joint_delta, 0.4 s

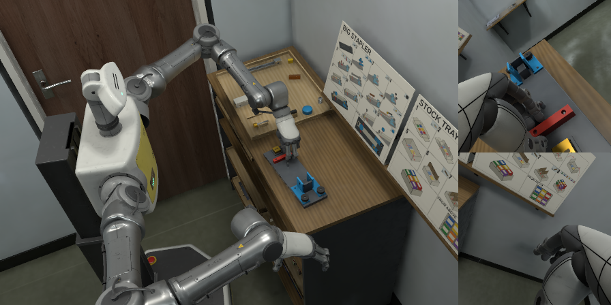R joints 48 104 -39 111 -91 59 -150, 532 -421 254, 0 0 -100, 100 -1 0, 104, tips 9 -10 133, 25 112 135, 7 113 135, -11 113 131. L joints 67 66 -79 115 91 -37 -13, 589 165 37, -2 -3 -100, -31 95 -2, 20, tips 16 -33 134, 26 -70 135, 7 -69 135, -11 -46 61. Torso joints 712. Base. Camera 442 -1110 1428, -3 69 -72, 99 -9 -13

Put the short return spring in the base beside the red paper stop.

R498500499501498497501500 L532524508512537481491503t500503501i499500500m500499500r500502509 T502 B500500500
